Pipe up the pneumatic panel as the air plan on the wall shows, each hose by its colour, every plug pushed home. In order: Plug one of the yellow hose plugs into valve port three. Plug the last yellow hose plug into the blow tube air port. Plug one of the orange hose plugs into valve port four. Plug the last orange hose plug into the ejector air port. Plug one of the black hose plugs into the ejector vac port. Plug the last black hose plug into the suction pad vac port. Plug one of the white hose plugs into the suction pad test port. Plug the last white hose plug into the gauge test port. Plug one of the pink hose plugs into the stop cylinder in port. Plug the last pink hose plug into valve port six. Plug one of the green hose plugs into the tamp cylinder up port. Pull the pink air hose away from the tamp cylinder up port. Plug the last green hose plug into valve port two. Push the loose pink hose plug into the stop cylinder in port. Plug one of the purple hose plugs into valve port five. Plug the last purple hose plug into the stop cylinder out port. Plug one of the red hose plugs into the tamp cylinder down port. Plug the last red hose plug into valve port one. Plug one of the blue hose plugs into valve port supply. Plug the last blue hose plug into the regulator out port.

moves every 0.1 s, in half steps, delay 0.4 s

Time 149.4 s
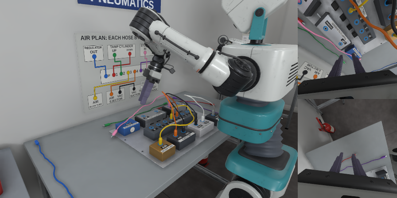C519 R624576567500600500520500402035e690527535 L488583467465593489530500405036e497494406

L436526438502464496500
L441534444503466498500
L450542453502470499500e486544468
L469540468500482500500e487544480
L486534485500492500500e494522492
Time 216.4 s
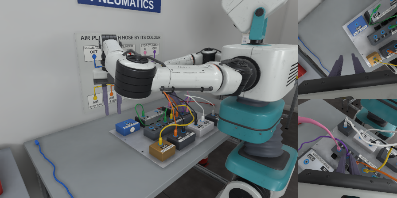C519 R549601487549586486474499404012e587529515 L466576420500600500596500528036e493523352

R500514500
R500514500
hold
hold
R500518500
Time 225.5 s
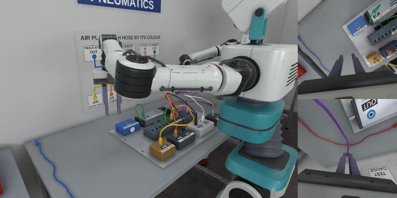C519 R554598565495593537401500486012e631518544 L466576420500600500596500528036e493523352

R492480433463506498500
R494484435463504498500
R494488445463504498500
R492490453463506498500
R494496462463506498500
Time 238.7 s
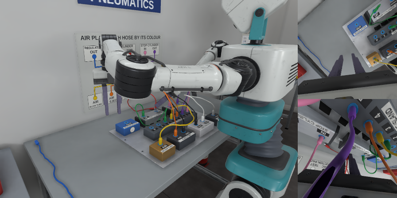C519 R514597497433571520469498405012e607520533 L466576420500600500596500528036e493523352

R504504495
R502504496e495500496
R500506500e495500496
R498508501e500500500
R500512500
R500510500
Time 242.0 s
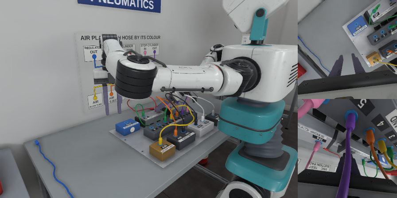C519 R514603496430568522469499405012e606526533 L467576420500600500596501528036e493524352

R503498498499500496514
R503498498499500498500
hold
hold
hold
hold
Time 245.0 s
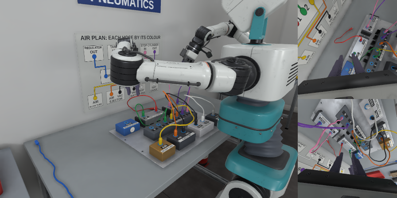C519 R538556487454589503490499401035e627491532 L485574483512590542596500472036e485524380

R581492572499508486500 L537536597522528489500
R581496572500506487500 L543546588522526489500
R580498573499506488500 L546556578520524487500
R580502573498504487500 L546566568520522487500
R579506576500504487500 L544574559518520487500
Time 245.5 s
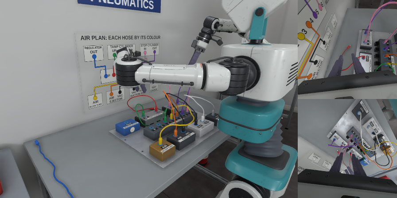C519 R560550504466594505482498402035e648493537 L495580511534578553585500447036e487532402

R581512574500504487500 L540576547516516488500
R580516573499504488500e564534495 L530566530511510492500
R578520574499504488500e558532491 L515548514505504496500
R575524574499504488500 L506528505
R572530573498506487500 L501516502
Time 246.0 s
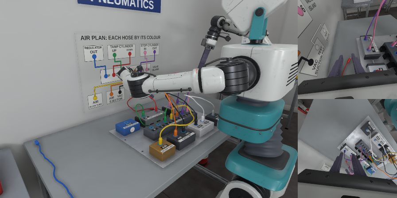C519 R582550524475597504479499402035e669503539 L507598529554563556571500430036e496549421

R571538572499506486500 L498508501
R570542570500506487500
R566546568499506488500
R563552568498506487500
R560554563498506487500
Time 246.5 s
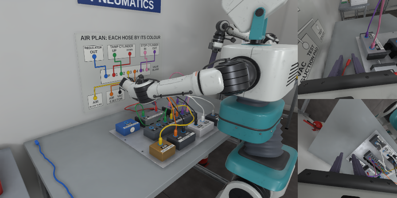C519 R602557544486599502475499403035e683513537 L509606531556561556570501429036e500554425

R554552559499506488500
R544544549500506490500
R531532534500504493500e503500498
R517518520
R505506506
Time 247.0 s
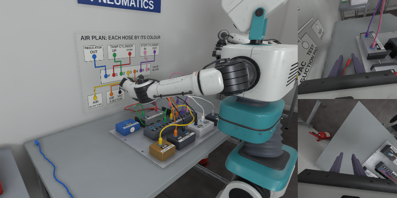C519 R619571562497600500470499405035e690521535 L509606531556561556570501429036e500554425

hold
R500500500
hold
L500510500502502499500
L501526502502504499500
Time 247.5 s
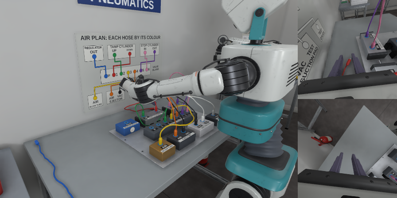C519 R624576567500600500468500405035e690522535 L509606531556561556570501429036e500554425

L500534503
L501532502
L500524500
L498518501
L498512501
hold
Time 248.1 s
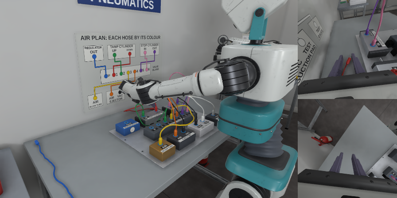C519 R624576567500600500468500405035e691522534 L509611531558560555569501427036e503556428

L500500500
L500500500500500500464
hold
hold
hold
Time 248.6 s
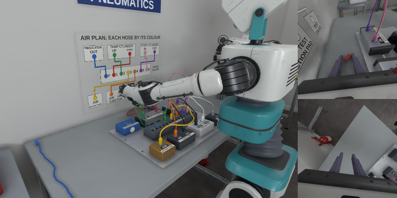C519 R624576567500600500468500405035e691522534 L509615531558560555569501428036e504557429

hold
hold
hold
hold
L496474495497498502500
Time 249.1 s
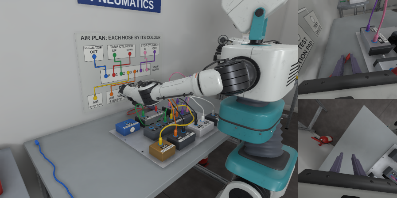C519 R624576567500600500468500405035e691522534 L509615531558560555569501428012e504557429

L492446489491494504500
L483428478483488508500
L477424470476482508500
L475428464472480506500
L477436460469480506500
L479442458470480503500
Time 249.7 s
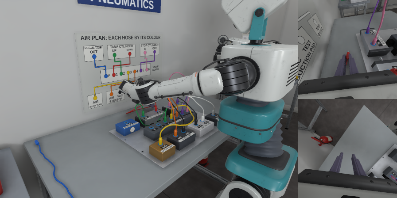C519 R624576567500600500468500405035e691522534 L508607530554564554571499430012e498551422

L480446457470478500500e490436493
L484450455469478496500
L485454454468478494500
L490458450470480493500
L492462446473480490500
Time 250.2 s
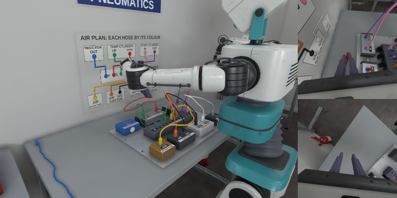C519 R624576567500600500468500405035e691522534 L501588519540580544584487448012e491533416

L496468441473478488500
L499472438472478483500
L504478435474480482500
L507484432477480480500
L512492429479480478500
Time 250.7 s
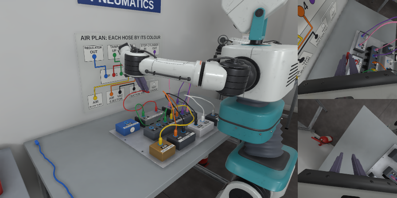C519 R624576567500600500468500405035e690522534 L498577505538588528591469473012e490523413

L512498426479480476500
L513504428481480474500
L514508429482480473500
L516512431484480472500
L514516432487480472500
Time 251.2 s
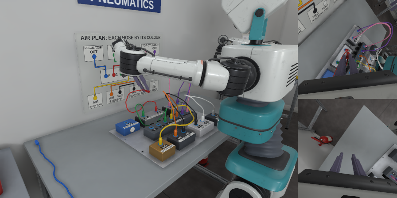C519 R624576567500600500468500405035e691522534 L500572486550585518586449501012e487523401

L512522436488480471500
L510526440488480471500
L511528444488480471500
L509528448488480471500e508518447
L507530450490480470500
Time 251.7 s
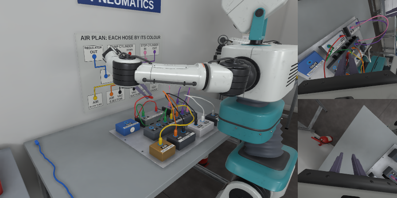C519 R624576567500600500468500405035e691522534 L504575467567572518568431525012e485530382

L507532452490478470500
L508534454491478472500
L509532456493480470500
L510532457493480470500
L512534459493480470500
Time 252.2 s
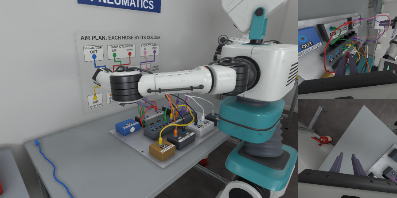C519 R624576567500600500468500405035e691521534 L506583452580553526539419544012e487536367

L520532460493482470500
L526528461494482469500
L541522462493484468500
L557516462490490467500
L579504468492500469500
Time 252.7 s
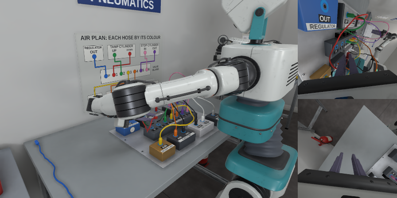C519 R624576567500600500468500405035e691521534 L509593440586532540505417555012e492541356

L595492477492510473500
L588498487494516482500
L568512494494516489500
L558516501500510487500
L555524504e492522523
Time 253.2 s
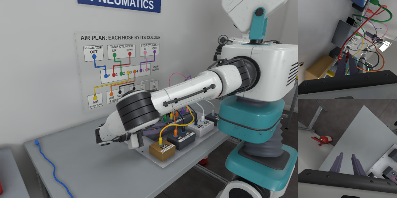C519 R624576567500600500468500405035e691521534 L525596430588508546476424560012e496544349

L507498502500500500500 B500500500
L504498502
L507500502
hold
hold
